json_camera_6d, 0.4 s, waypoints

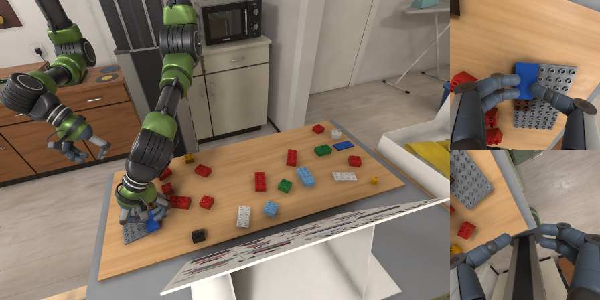R -403 29 679, 9 76 64, -99 3 11, 40, tips 0 -29 130, 12 28 131, -12 28 131. L -204 192 610, 9 76 65, -90 34 -27, 13, tips 0 16 129, 12 -15 130, -12 -15 130. Camera 547, -9 -76 -64
{"right": {"position": [-0.403, 0.029, 0.679], "rotation": [-0.062, 0.650, -0.757, -0.994, 0.028, 0.105], "gripper": 0.040, "thumb": [0.000, -0.029, 0.130], "index": [0.012, 0.028, 0.131], "middle": [-0.012, 0.028, 0.131]}, "left": {"position": [-0.204, 0.192, 0.610], "rotation": [0.424, 0.561, -0.711, -0.902, 0.338, -0.271], "gripper": 0.013, "thumb": [0.000, 0.016, 0.129], "index": [0.012, -0.015, 0.130], "middle": [-0.012, -0.015, 0.130]}}

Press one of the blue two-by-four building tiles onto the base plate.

{"right": {"position": [-0.403, 0.028, 0.680], "rotation": [-0.061, 0.650, -0.757, -0.994, 0.029, 0.105], "gripper": 0.040, "thumb": [0.000, -0.029, 0.130], "index": [0.012, 0.028, 0.131], "middle": [-0.012, 0.028, 0.131]}, "left": {"position": [-0.202, 0.207, 0.624], "rotation": [0.424, 0.560, -0.712, -0.902, 0.337, -0.271], "gripper": 0.015, "thumb": [0.000, 0.015, 0.129], "index": [0.012, -0.015, 0.131], "middle": [-0.012, -0.015, 0.130]}}
